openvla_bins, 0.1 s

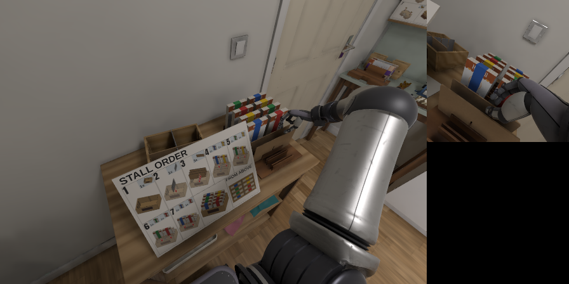R 283 -54 695, -41 66 63, -49 -74 46, 14, tips 13 26 105, 20 53 105, 5 52 105, -8 34 55. Base. Head -29 49. Camera 648, 0 -66 -75

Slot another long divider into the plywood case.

128 128 128 128 128 128 45 128 128 128 128 128 128 128 128 128 128 128 128 128 128 128 128 128
